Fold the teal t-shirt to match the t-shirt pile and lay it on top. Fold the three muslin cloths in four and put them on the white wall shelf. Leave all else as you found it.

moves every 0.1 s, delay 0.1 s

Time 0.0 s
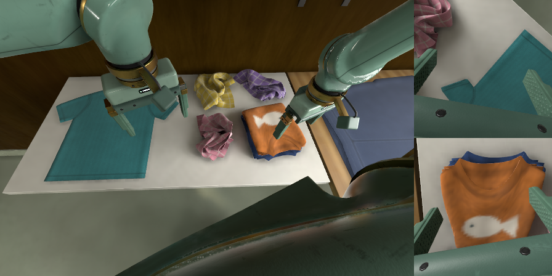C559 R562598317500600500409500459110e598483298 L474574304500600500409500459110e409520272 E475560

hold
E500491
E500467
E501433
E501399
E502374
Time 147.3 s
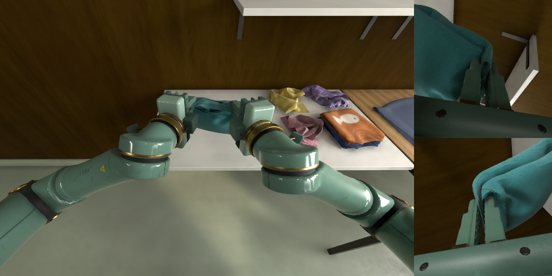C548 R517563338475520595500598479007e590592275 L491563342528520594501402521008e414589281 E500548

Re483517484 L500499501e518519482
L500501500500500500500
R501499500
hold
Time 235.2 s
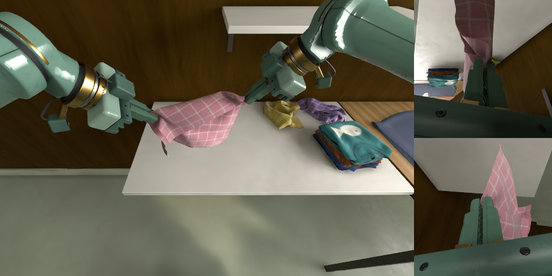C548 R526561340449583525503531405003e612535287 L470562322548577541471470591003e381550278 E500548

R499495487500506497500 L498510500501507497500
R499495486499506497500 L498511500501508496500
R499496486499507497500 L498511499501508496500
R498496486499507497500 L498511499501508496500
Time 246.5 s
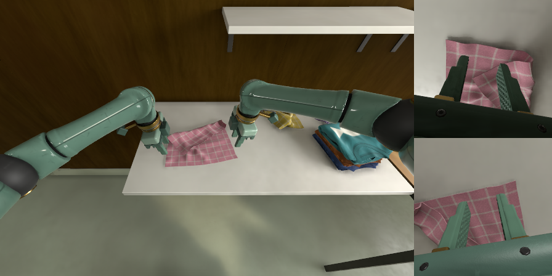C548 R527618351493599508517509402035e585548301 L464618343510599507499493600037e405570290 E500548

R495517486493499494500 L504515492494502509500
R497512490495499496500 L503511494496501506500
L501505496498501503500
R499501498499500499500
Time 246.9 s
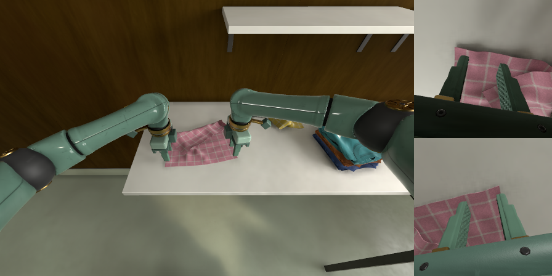C548 R525623347499600500518501402035e581550302 L465623341501600501501499600037e410570292 E500548

hold
hold
R501501500 L501501499500499500500
R502502500500500500503 L501503498
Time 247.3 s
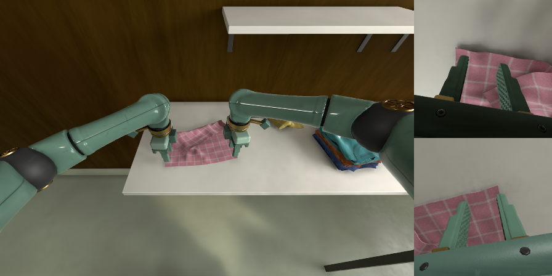C548 R525623347500600500518500402035e580550302 L465623341500600501501499600037e411570293 E500548

R502504501 L502504497500499500500
R502505502 L501505497500498500500
R502505502 L502505496499498500500
R502505502 L502505496499498500500
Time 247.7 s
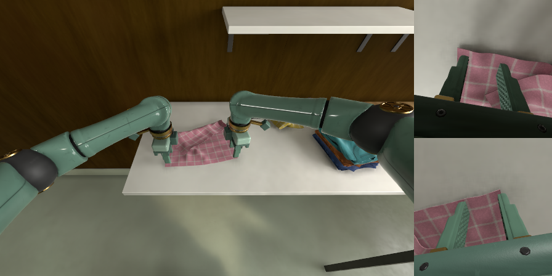C548 R526626348500600500518500402038e579551302 L466626340500600500499500600037e411571292 E500548

R501504501 L502504497
R501503500 L501503497500499500500
L500501498
hold
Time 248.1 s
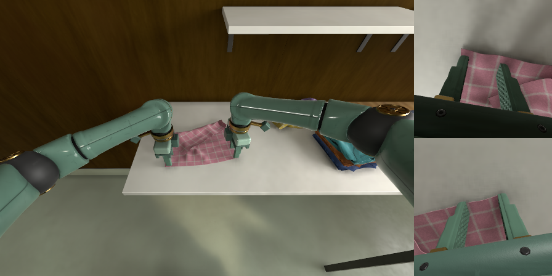C548 R526627348500600500518500402038e579552302 L466627339500600500497500600037e411572292 E500548

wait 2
R500502500 L500502500
R500504500 L500504500
R500505500 L500506499
R500505499501500500497 L500505499
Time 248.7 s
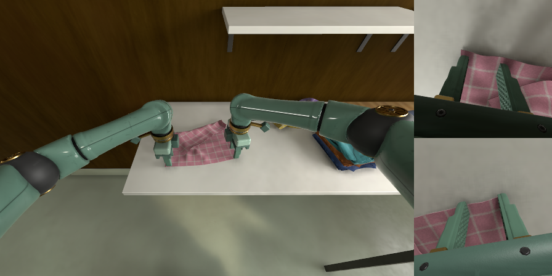C548 R526628348500600500518500402037e579553302 L466628339500600500497500600036e411573292 E500548

L500506499
L500505499
R500504500 L500504499
hold
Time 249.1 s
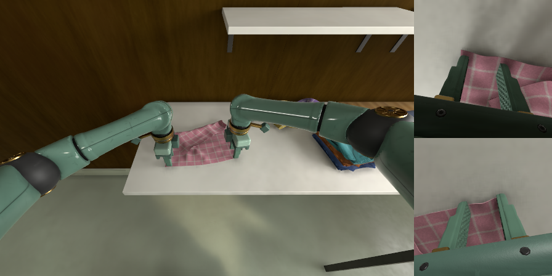C548 R526628349500600501518501402035e579553303 L466628339500600500497500600037e411573292 E500548

hold
R500503500500500500497 L500504499500500500495
hold
L499503499
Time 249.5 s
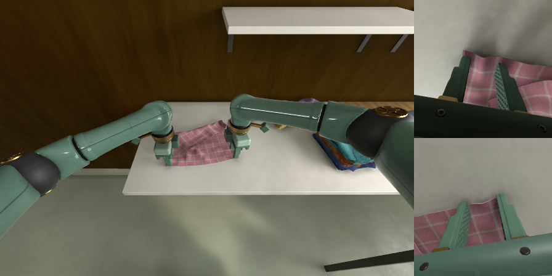C548 R526628349500600500518501402032e579553302 L466628339500600500497500600032e411573292 E500548

hold
R500503500500500500495 L500503500499500500495
hold
hold
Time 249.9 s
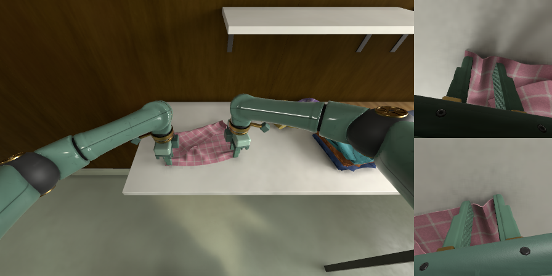C548 R526628349500600501518501402027e579553302 L466628339500600500497500600027e411573292 E500548

hold
R501503500500500499495 L499504499500500501496
hold
L500503499
